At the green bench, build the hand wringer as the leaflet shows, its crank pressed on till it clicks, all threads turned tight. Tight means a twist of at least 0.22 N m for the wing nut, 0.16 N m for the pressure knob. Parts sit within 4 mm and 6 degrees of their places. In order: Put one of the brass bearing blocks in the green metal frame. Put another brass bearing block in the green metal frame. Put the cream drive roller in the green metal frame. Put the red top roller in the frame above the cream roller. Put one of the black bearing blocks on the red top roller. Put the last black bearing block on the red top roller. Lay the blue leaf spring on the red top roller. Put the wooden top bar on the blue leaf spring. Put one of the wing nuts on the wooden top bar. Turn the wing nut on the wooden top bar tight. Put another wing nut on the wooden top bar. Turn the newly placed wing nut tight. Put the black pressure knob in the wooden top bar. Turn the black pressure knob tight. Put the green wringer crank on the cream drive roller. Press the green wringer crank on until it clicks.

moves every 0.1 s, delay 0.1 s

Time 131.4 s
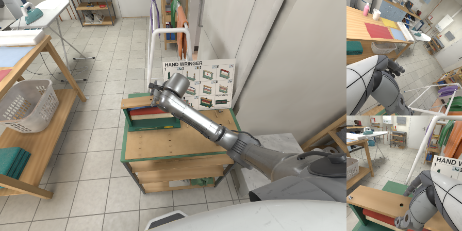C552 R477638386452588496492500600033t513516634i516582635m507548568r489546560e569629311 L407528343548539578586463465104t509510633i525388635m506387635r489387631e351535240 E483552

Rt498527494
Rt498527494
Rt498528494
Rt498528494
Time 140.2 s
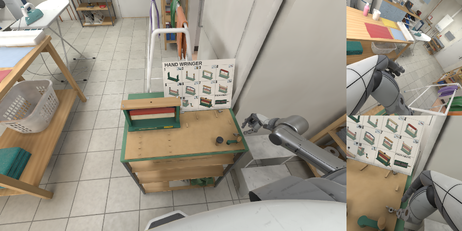C551 R598671363463593500501500600009t516533634i516568635m507547580r489543571e640603255 L407528344548539578586463465104t509510633i525388635m506387635r489387631e350535240 E483552

hold
R499499499
R498499499
hold
hold
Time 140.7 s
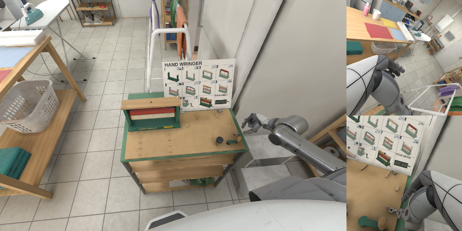C551 R597671363463593500501500600009t516533634i516568635m507547580r489543571e640603255 L407528344548539578586463465104t509510633i525388635m506387635r489387631e350535240 E483552

R499499499
hold
R500500499
R499503499
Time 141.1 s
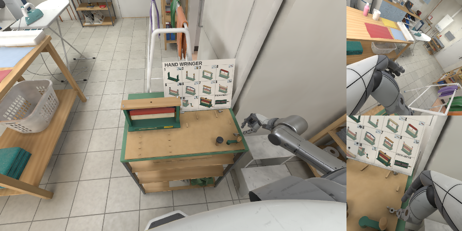C551 R597671363463593500501500600009t516533634i516568635m507547580r489543571e640604255 L407528344548539578586463465104t509510633i525388635m506387635r489387631e350535240 E483552

R498508499
R497513499
R497517499
R496518499
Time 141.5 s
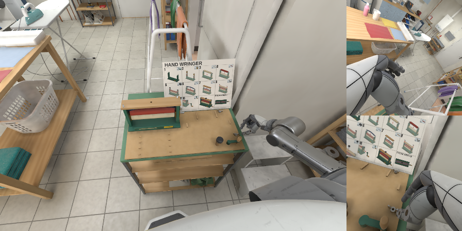C551 R596675363463593500501500600009t516533634i516568635m507547580r489543571e638607255 L407528344548539578586463465104t509510633i525388635m506387635r489387631e350535241 E483552

R497516499
R498512499
R499508499
R499503499
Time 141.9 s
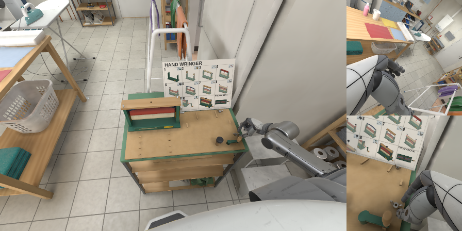C552 R595681363463593500501500600009t516533634i516568635m507547580r489543571e635610255 L407528344548539578586463465104t509510633i525388635m506387635r489387631e350535240 E483552

hold
hold
Rt500502500i500498500
Rt501505500i501495500
Rt501505500
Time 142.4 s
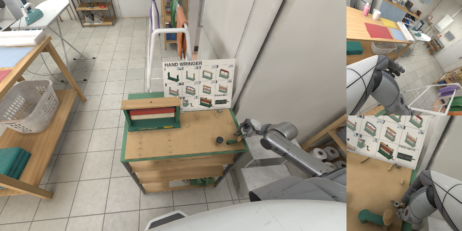C551 R595682363463593500501500600008t516533634i516568635m507547580r489543571e635610256 L407528344548539578586463465104t509510633i525388635m506387635r489387631e350535240 E483552

Rt501505500i501495500
Rt500504500i500495500
Rt500504500i500495500
Rt500504500i500495500
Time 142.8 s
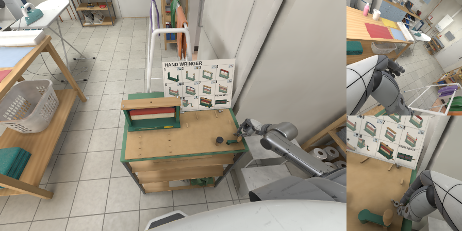C551 R595682363463593500501500600000t517539634i517562636m507547580r489543571e635610255 L407528344548539578586463465104t509510633i525388635m506387635r489387631e350535240 E483552

Rt501504500i501495500
Rt500501500i500498500
Rt502518493i504481492m500500498r500500498
Rt504535482i507465479m500500496r500500497
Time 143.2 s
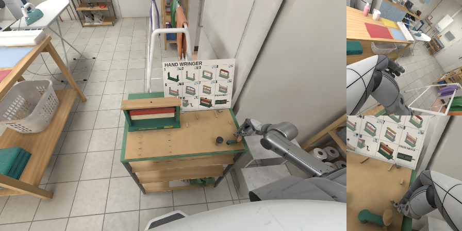C551 R595682363463593501501500600000t517541635i518559636m507547580r489543571e635610256 L407528344548539578586463465104t509510633i525388635m506387635r489387631e350535240 E483552

Rt507547470i508458468r500500497
Rt507546470m500500497r500500497
Rt507546471i508456468m500500497r500500497
Rt506543474i510453468m500500497r500500497
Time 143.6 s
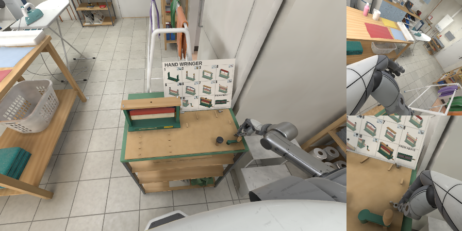C551 R595682363463593500501500600000t518545633i518558635m507547576r489544568e635610255 L407528344548539578586463465104t509510633i525388635m506387635r489387631e350535240 E483552

Rt506539476i511450466m500500497r500501497
Rt505537477i512448464m500500497r500501497
Rt504535479i512446463m500500497r500501497
R500495499t504535479m500500497r500501497
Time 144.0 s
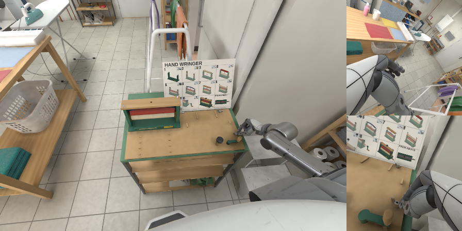C551 R595682363463593500501500600000t519550632i517562637m507547572r489544564e635610255 L407528344548539578586463465104t509510633i525388635m506387635r489387631e350535240 E483552

R499489499t504535478m500501497
R497479498t504535478r500501498
R492472497t504535478m500501498r500501499
R479469495t504535478i513446462
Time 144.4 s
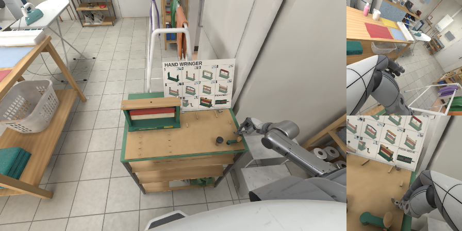C552 R594678363463593500501500600000t519550632i517562637m507548569r489546561e636609255 L407528344548539578586463465104t509510633i525388635m506387635r489387631e350535240 E483552

R465472493500499500500t504535478
R454477491t504535478
R447480490500499500500t504535478
R444482489t504534479
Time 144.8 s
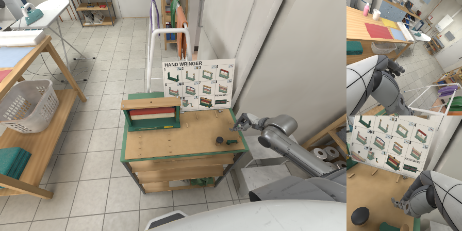C551 R579666360463593500501500600000t519550632i517562637m507549568r489546560e632614253 L407528344548539578586463465104t509510633i525388635m506387635r489387631e350535241 E483552

R444482489500498501500t504534479
R444482490t503534479e479521515
R445483492500498500500t503534479
R445483496t503534479
